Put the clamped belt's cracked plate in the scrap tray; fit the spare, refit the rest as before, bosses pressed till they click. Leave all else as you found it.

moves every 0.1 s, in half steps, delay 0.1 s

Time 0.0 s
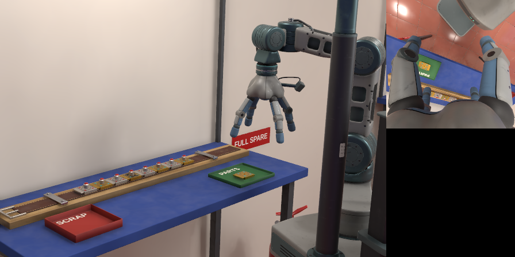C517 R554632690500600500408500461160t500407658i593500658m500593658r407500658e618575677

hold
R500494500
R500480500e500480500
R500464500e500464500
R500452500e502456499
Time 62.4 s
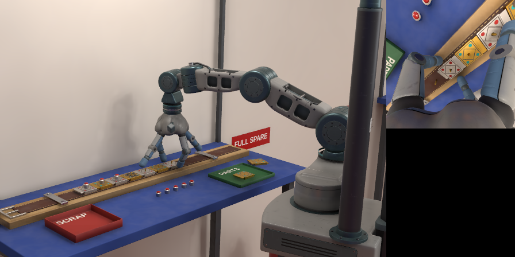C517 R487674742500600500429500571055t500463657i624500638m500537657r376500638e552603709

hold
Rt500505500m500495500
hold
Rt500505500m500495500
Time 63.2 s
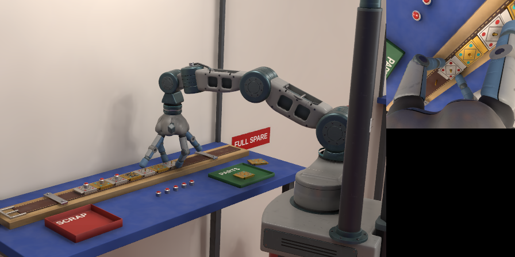C517 R487674742500600500429500571039t500471658i624500638m500530658r376500638e552603709

Rt500513494i497500502m500479490r505500504
Ri495500505r507500506
Rt500508497i494500506m500486495
Ri493500505m500494498r505500504
Ri497500502m500493497r505500504
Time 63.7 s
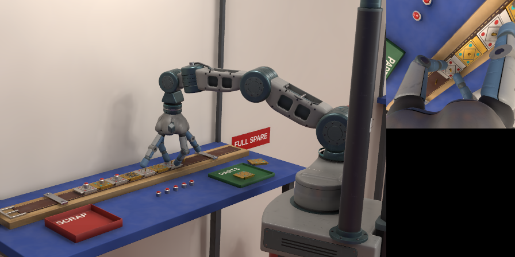C517 R487674742500600500429500571025t500477655i620500642m500522655r382500643e552603709

R500500500t500504498i498500502m500491496r505500504e502506501
R500492500t500505498i496500503m500490496r504500503e502504499
R500480500t500506497i495500504m500489495r503500502
R499466498t500507497i498500501m500488494r503500502
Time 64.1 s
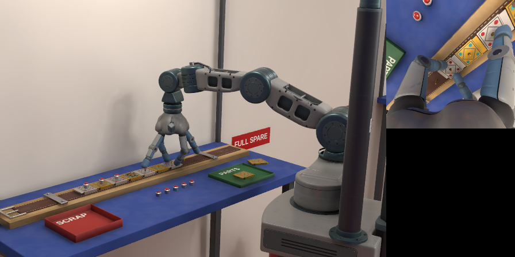C517 R487673742500600500429500571025t500477655i615500646m500521655r387500647e552604709

R499466490t500508497i498500501m500487494
R499474475t500508496m500486493r502500502
R497482451t500509496i496500502m500485492r502500502
R495492424t500510495i496500502m500484491r502500501
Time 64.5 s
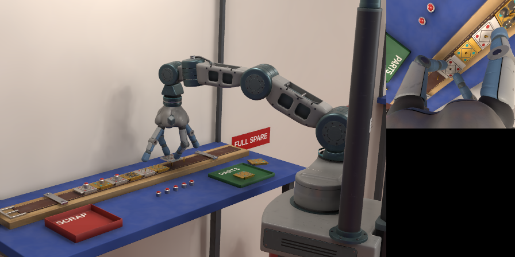C517 R487667740500600500429500571025t500477655i612500648m500521655r389500649e552601708

R495496406t500511495i496500502m500482491r497500498e511488451
R494500398e512494447
R494500396t500512494i498500502m500480489r500500499
R492500396t500513494i498500502r500500499
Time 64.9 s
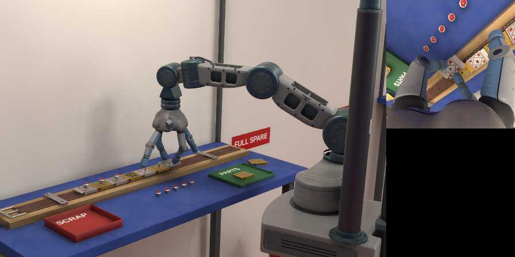C517 R486666721500600501429499571025t500477655i607500650m500521655r388500648e555598698

R492500396t500514493i497500502m500478487r501500501
R494500396m500477487r506500504
R494504398t500515492i497500501m500476486e504496455
R494510398t500516492i498500501m500475485r503500502
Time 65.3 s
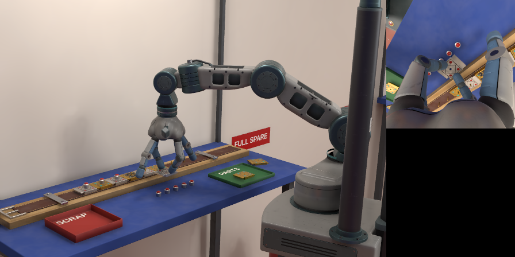C517 R484666699500600501429500571025t500477655i604500652m500521655r390500649e556595687

R493522407t500517491i498500501m500474484r502500501e494494464
R494536421e491486474
R497544445t500518490i498500501m500472482r502500501e487486485
R498540471t500519490i497500502m500471482r503500502e488492495
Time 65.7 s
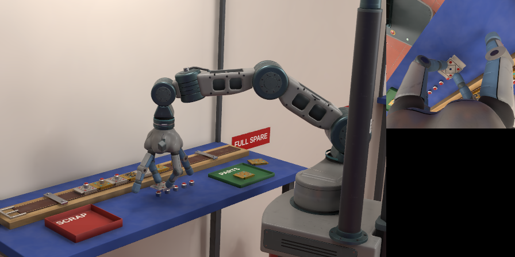C517 R483671679500600501429500571025t500477655i602500653m500521655r394500652e554593679

R499532490i497500502m500470481r504500502e492498500
R499524498
R499516498
R500510500t500519489i498500501r502500501
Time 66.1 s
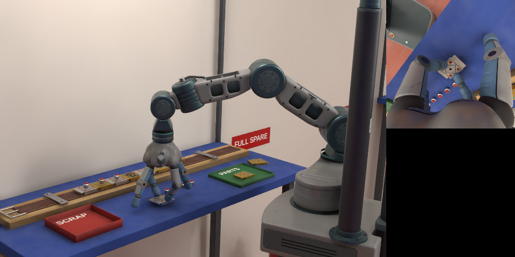C517 R483678675500600500429500571025t500477655i599500655m500521655r398500654e552593678

Rr503500501
R500502500
hold
hold
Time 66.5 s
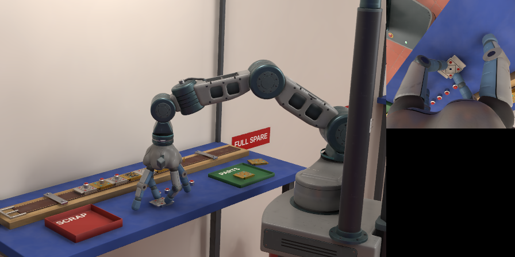C517 R483679675500600500429500571025t500478655i598500656m500521655r401500655e552593678

R500502500t500516491i502500499m500474483r498500499
R500504500t500505497i512500493m500489493r488500494
Rt500491502i517500490m500508501r478500486
R502500499t500486503i521500485m500516503r484500489
R502490499t500484504i515500489m500518504r487500490
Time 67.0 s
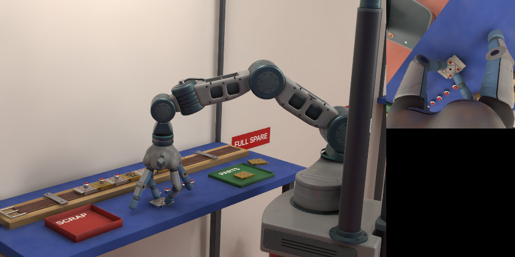C517 R483679675500600500429500571029t500475655i610500649m500523654r387500647e552593678

R501478502t500490502i511500491m500512502r491500493
R498466509t500497500m500504500r494500495
R497460519t500501500r497500497
R494462545
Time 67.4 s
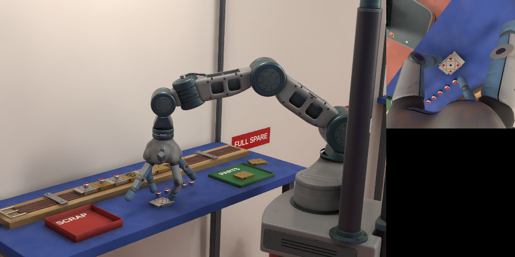C517 R483674676500600500429500571057t500462658i624500639m500537657r377500639e553591679

R492468575r499500499
R491480594
R491490600e492514544
R491498602
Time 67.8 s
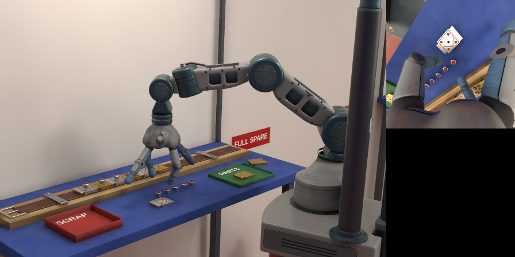C517 R481668692500600500429500571055t500463658i624500638m500537657r376500638e552590685

R490500605
R488500605
R489502603
R491502594e483524542
